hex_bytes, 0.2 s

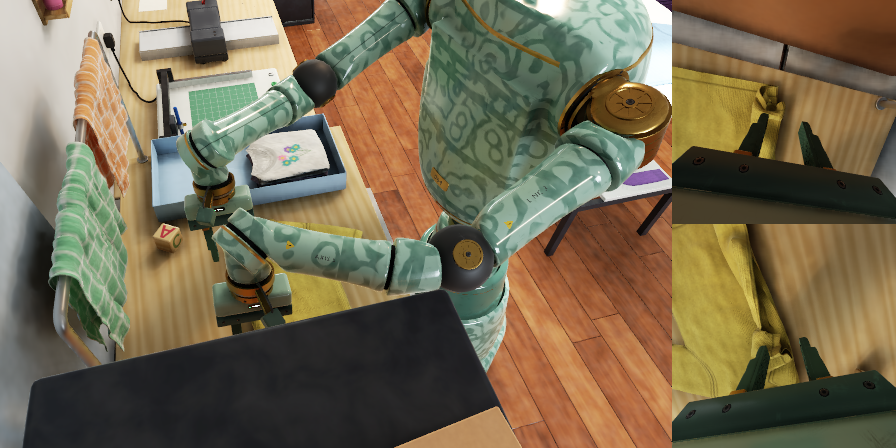R -190 730 549, 7 96 -26, -97 0 -26, 43. L -121 730 367, -2 97 -22, -97 -8 -25, 43. Base. Camera 795, 1 76 64, 100 -1 0

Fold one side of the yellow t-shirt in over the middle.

7D27EC8518008008009C68037F286A8008008009BE800800800
